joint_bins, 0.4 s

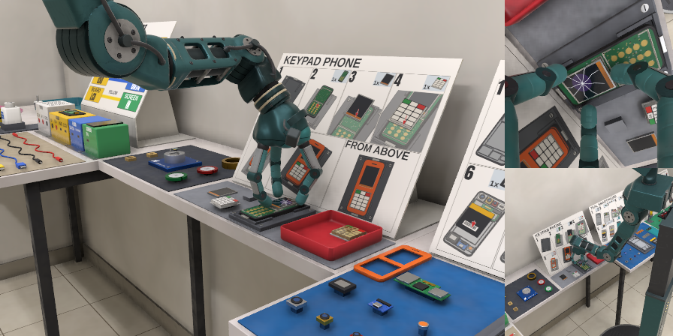R joints 9 14 75 -39 -77 -105, 468 -128 34, 0 0 -100, -18 98 0, 50, tips 0 -33 152, 29 17 152, -29 17 153. Torso joints 812. Base. Camera -263 -535 310, 81 52 -26, 53 -85 -2

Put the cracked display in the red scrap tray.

128 128 126 128 129 129 73 128 131 128 125 127 128 132 126 128 128 128 128 128
